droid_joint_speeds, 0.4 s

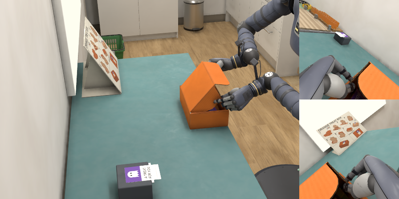R joints 32 41 -79 125 -31 -87 162, 491 -114 123, 76 48 -43, 54 -84 0, 0, tips 12 36 125, 16 52 126, 6 45 63, -10 43 56, -22 42 51. L joints 31 40 -78 126 -32 -91 162, 486 121 124, 78 -45 -44, -50 -87 0, 0, tips 13 -37 124, 16 -55 126, 6 -45 63, -10 -43 56, -22 -42 51. Torso joints 746. Base. Camera 843 1507 952, -5 -87 -50, -100 8 -4

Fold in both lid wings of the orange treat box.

[0.00, 0.00, 0.00, 0.00, 0.00, 0.00, 0.00, 1.00, -0.007, -0.030, 0.008, -0.005, 0.024, 0.008, 0.000, 0.002, 0.000, 0.000, 0.000, 0.000, 0.000, 0.000, 0.000, 0.00, 0.01, 0.00, 0.01, 0.01, 0.01, 0.00, 1.00, -0.006, 0.027, 0.008, -0.005, -0.032, 0.011, 0.000, 0.000, 0.000, 0.000, 0.000, 0.000, 0.000, 0.000, 0.000, 0.000, 0.000, 0.000, 0.000]
